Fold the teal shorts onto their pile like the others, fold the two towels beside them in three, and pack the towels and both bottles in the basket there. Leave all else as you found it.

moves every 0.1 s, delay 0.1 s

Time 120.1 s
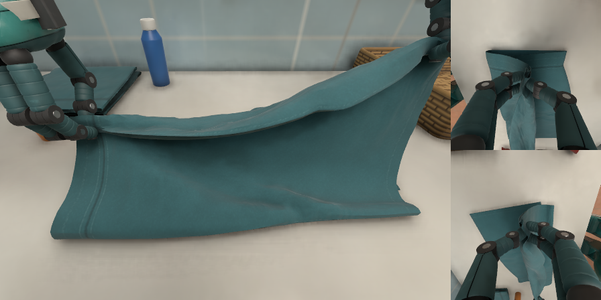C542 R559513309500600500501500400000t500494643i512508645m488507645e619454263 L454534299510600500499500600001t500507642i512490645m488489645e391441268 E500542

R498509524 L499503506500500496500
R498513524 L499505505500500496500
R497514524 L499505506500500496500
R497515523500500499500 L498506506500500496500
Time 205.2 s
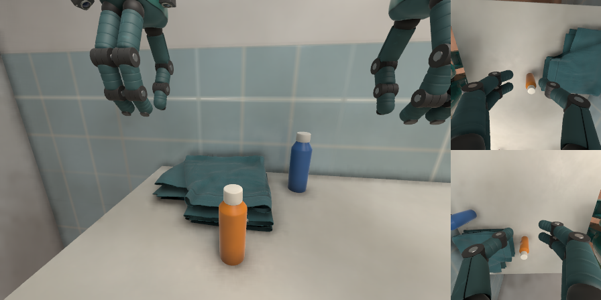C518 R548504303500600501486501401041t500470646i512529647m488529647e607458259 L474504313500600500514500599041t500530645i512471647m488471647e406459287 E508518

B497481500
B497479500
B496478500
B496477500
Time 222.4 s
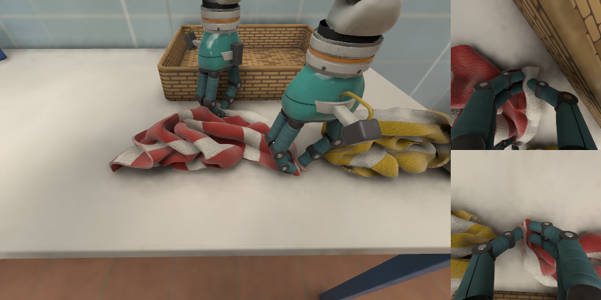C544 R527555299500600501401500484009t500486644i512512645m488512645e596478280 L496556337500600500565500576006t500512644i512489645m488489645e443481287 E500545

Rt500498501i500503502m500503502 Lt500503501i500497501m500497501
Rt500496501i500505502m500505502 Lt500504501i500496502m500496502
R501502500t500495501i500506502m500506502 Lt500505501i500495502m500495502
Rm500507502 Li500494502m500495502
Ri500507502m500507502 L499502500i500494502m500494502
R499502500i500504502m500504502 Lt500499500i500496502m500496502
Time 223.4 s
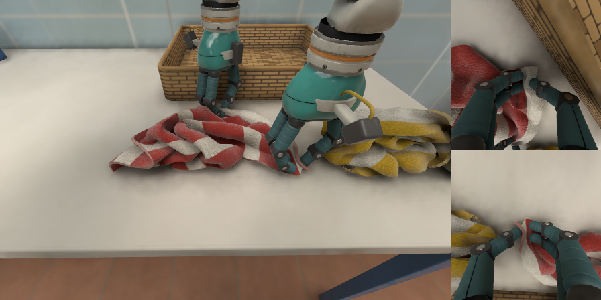C544 R526554299500600500401500484010t500486644i512512645m488512645e596478280 L495556337500600500565500576005t500512644i512489645m488489645e443481288 E500545

Rt500513494i500490496m500490496 Lt500491496i500507498m500507498
Rt500511495i500491497m500491497 Li500507498
R501502500t500510496m500492498 Lt500492497
Rt500509496i500493498m500494498 Lt500493497i500506498
R501503500t500508497m500494498 L500503500i500505499m500505499
Rt500507497i500494498m500495498 Lt500494498
Rt500506498i500495499m500496499 Lt500495498i500504499m500504499
Rt500508497i500493498m500494498 Lt500492497i500506498m500505498
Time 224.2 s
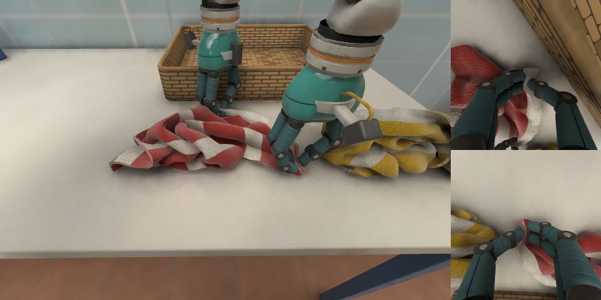C544 R526555299500600500401500484002t500490643i512510645m488509644e596478280 L495556337500600500565500576001t500509643i512492645m488491645e442481287 E500545

Rt500515493i500488496m500489496 Lt500489495i500508497m500508497
Rt500518491i500485494m500486494 Lt500486494i500510496m500510496
Rt500520489i500484493m500485493 Lt500481490i500515493m500515494
Rt500520489i500484493m500485493 Lt500480489i500516493m500516493
R501502500
Lt500480488i500516492
R501503500
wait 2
R501496500500499500500 L500495500
R500488500500497499500 L499487500
R499479501500495499500i500483493 L497476500500501500500
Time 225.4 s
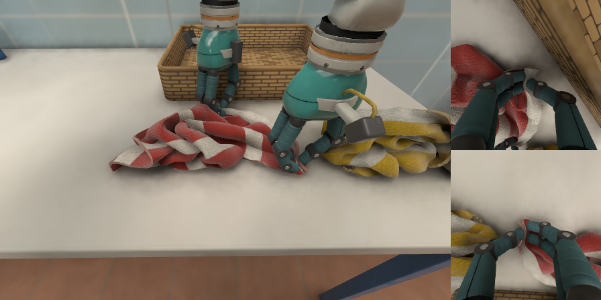C545 R527553299500600500402500482002t500490643i512510645m488508644e597478280 L495555336500600500565500576000t500508643i512492645m488491645e442481287 E500545

R498472501500494500500t500520489 L495469499
R498470500499494500500m500485493 L494469497
R498471499500493499500 L494470497500499500500
R499472500502490499500 L493472496501497500500
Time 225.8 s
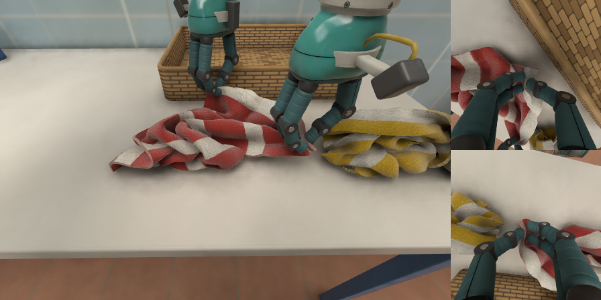C545 R526541299500600500404500474002t500490643i512509645m488508644e597472281 L493542336500600501566500575000t500508643i512492645m488491645e437474289 E500545

R500473501503487499500t500521489m500485493 L492473495503495499500
R499474501504485499500 L490474493504494499500
R499474502504485498500 L488474493504493500500
R500474503504485498500i500483492m500485493 L488475492504493500500
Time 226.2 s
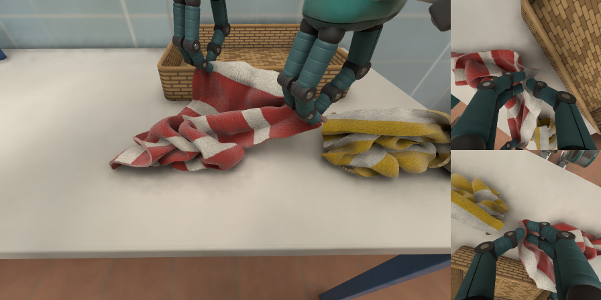C545 R526529300501600506411504455001t500490643i512509645m488508644e598464281 L489529334501600506560495580000t500508643i512492645m488491645e429468289 E500545

R500475503504485499500 L488476491504494499500t500480489
R500475503504486499500 L488476491504494499500
R500474504504486498500m500484493 L488475491503494500500
R499473505504485498500t500519489e501481498 L489474491503494500500
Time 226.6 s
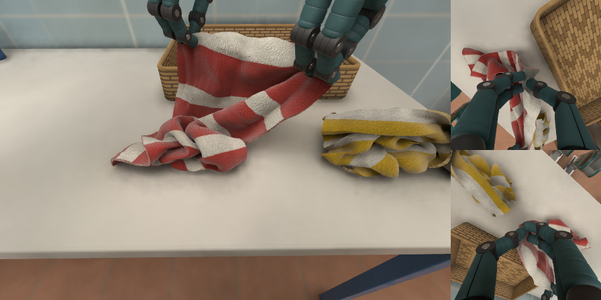C545 R526518301501599513423509437000t500493643i512500642m488508644e598458281 L484518330501599513551489585000t500508643i512492645m488491645e420462287 E500545

R499473505504485498500i500494497e501481497 L490474492504494499500
R500472505505487497500m500483493 L490473492506493498500
R500471505507488496500 L491472491507492498500
R499470505508488496500t500519489 L491471491507491497500
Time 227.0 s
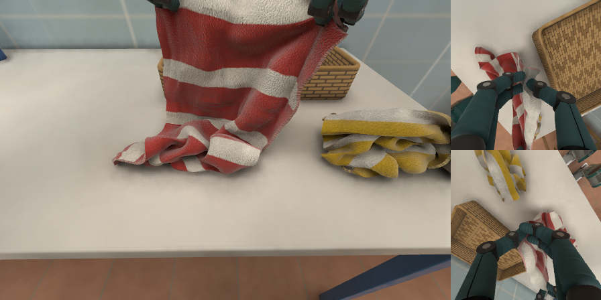C545 R526504304501597522440519422000t500493643i512498641m488508644e598448279 L479504326501597522541479589000t500508643i512492645m488491645e411454284 E500545

R499469506508488495500 L492470491508491497500m500516493
R499469508508488495500 L492470490508492497500
R499469509508488495500 L492470490508492497500
R499469509508488496500i500494497m500483492 L492469491508492497500
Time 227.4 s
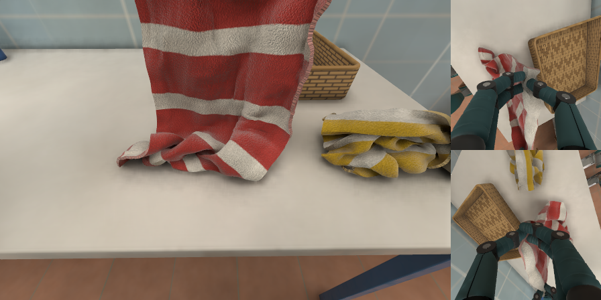C545 R525492307503594533455531416000t500494643i512498641m488508645e598442279 L476492323502594533529468590000t500508643i512492645m488492645e406449281 E500545

R499468508508489496500 L493468492508492497500
R499468508508489495500 L494469493507491497500i500516493
R499468509508488495500 L495469494507491497500
R500468509508488495500 L495469495508492497500
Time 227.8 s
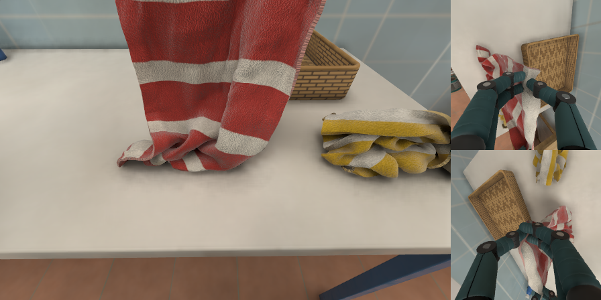C545 R525477312501589546475545414000t500494643i512498641m488508645e597434276 L473477319501589546514455588000t500508643i512493645m488492645e402440277 E500545

R500468508508489495500 L496468496508492497500
R500468507508492496500 L497469498508494498500
R499468506508495498500e500484493 L498469499508497499500i500516492
R499469506508497498500 L498469500508498499500
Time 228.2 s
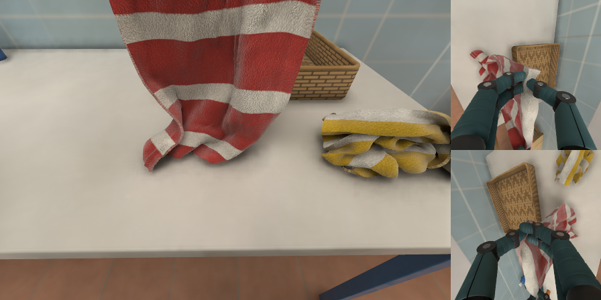C545 R525464315500583555488555417000t500494643i512498641m488508644e597430274 L471464318499583555505445583000t500508643i512493645m488492645e401435275 E500545

R499469506509497498500 L498469500508499499500
R499468506509498498500 L499468500509499499500
R500468506508498498500 L499468500509499499500t500479488e499481490
R500468506508498498500 L498469501508499499500e498477487
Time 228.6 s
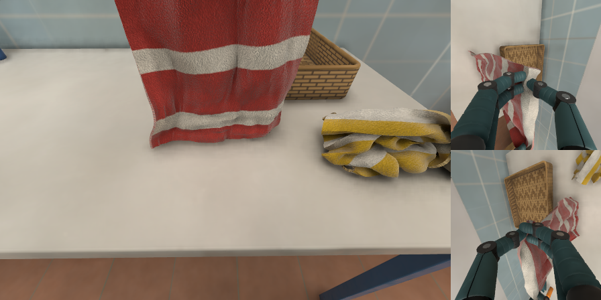C545 R524450318499576566493565425000t500494643i512498641m488508644e597424272 L471450319499576565503435576000t500508643i512493645m488493645e401429273 E500545

R500468506509498498500 L498468502508499499500e499481489
R499469505509498498500 L499469502508499499500e501487493
R499467505509498498500 L499468503509499499500
R500469505508498498500 L500469504509499499500m500516493
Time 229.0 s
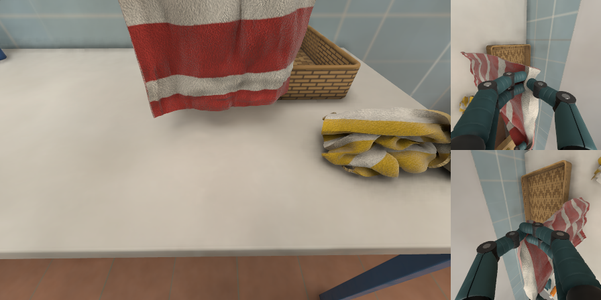C545 R524434321499565576498576435000t500494643i512498641m488508644e595418269 L470434320499566575501425566000t500508643i512493645m488493645e401420268 E500545

R500470506508498498500 L500470504508499499500
R500475505507498498500m500483493 L500475504507499499500
R500482503505499499500 L500482503505499500500
R500491501 L500490502503500500500
